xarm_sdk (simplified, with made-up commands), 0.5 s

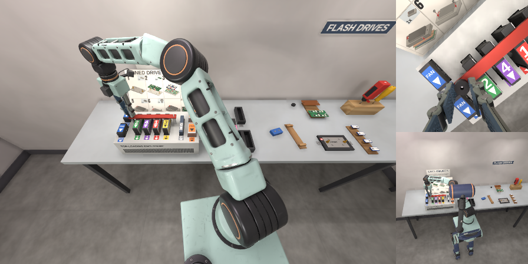R 538 381 198, 0 0 -100, -59 -81 0, 26. Base. Head -9 53. Camera -6 123 688, 60 -9 -79, -15 -99 0
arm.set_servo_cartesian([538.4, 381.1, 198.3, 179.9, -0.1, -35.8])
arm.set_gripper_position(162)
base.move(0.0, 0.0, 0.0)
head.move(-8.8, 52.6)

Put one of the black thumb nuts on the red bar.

arm.set_servo_cartesian([538.2, 380.9, 198.2, 179.9, 0.0, -104.0])
arm.set_gripper_position(1)
base.move(-0.1, -0.1, 0.0)
